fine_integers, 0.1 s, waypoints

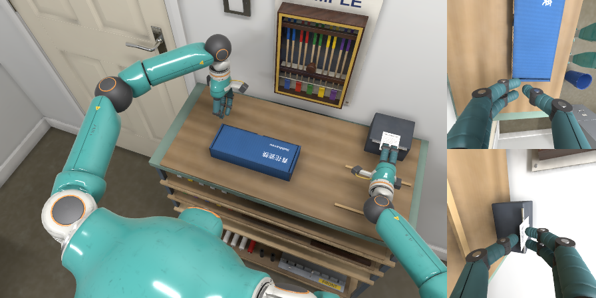R 602 -379 939, 96 0 -29, 29 0 96, 10, tips 0 -14 144, 12 14 146, -12 13 146. L 550 122 991, -14 -2 -99, -99 -1 14, 3, tips 0 10 145, 12 -9 146, -12 -12 147. Base. Camera -71 -233 1855, 48 29 -83, 39 -92 -9
60162,-37935,93933,14189,14230,10502,1036,0,-1389,14429,1152,1373,14575,-1151,1341,14592,54970,12156,99122,21514,-21334,-1335,315,0,968,14505,1151,-934,14619,-1152,-1181,14656,0,0,0

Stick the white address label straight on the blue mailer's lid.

60994,-37923,93757,14021,14062,10639,1353,0,-1603,14568,1152,1392,14632,-1152,1507,14683,54989,12224,99167,21626,-21132,-1354,374,0,1110,14469,1151,-1034,14619,-1152,-963,14704,-62,1,0
